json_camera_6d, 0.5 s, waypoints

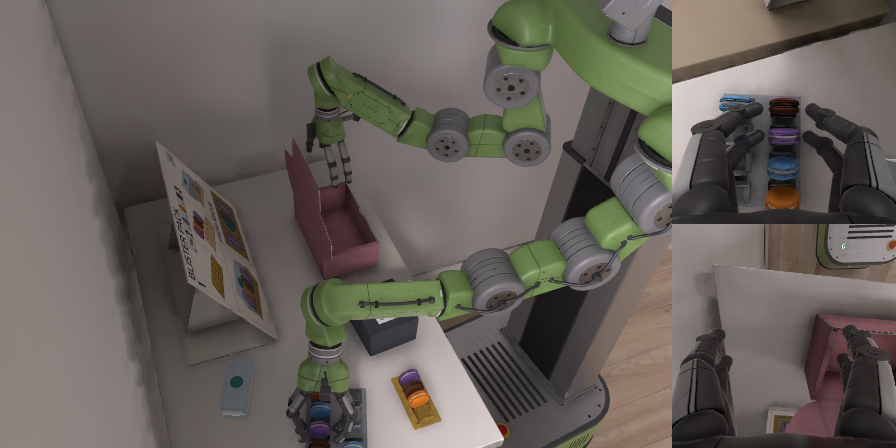R -19 -153 1656, 0 69 72, 45 65 -62, 126, tips 18 -74 147, 18 74 147, -18 74 147, -18 -74 147. L -29 381 1218, -6 96 27, -100 -5 -4, 47, tips 18 31 147, 18 -31 147, -18 -31 147, -18 32 146. Base. Camera 1192, 0 -69 -72
{"right": {"position": [-0.019, -0.153, 1.656], "rotation": [0.894, -0.326, 0.308, 0.449, 0.646, -0.617], "gripper": 0.126, "thumb": [0.018, -0.074, 0.147], "index": [0.018, 0.074, 0.147], "middle": [-0.018, 0.074, 0.147], "ring": [-0.018, -0.074, 0.147]}, "left": {"position": [-0.029, 0.381, 1.218], "rotation": [0.024, 0.268, -0.963, -0.998, -0.052, -0.039], "gripper": 0.047, "thumb": [0.018, 0.031, 0.147], "index": [0.018, -0.031, 0.147], "middle": [-0.018, -0.031, 0.147], "ring": [-0.018, 0.032, 0.146]}, "base": [0.000, 0.000, 0.000]}

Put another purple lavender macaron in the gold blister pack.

{"right": {"position": [-0.019, -0.153, 1.656], "rotation": [0.894, -0.326, 0.309, 0.449, 0.647, -0.617], "gripper": 0.126, "thumb": [0.018, -0.074, 0.147], "index": [0.018, 0.074, 0.147], "middle": [-0.018, 0.074, 0.147], "ring": [-0.018, -0.074, 0.147]}, "left": {"position": [-0.030, 0.385, 1.223], "rotation": [0.039, 0.269, -0.962, -0.997, -0.051, -0.054], "gripper": 0.039, "thumb": [0.018, 0.026, 0.147], "index": [0.018, -0.026, 0.147], "middle": [-0.018, -0.026, 0.147], "ring": [-0.018, 0.027, 0.146]}, "base": [0.000, 0.000, 0.000]}
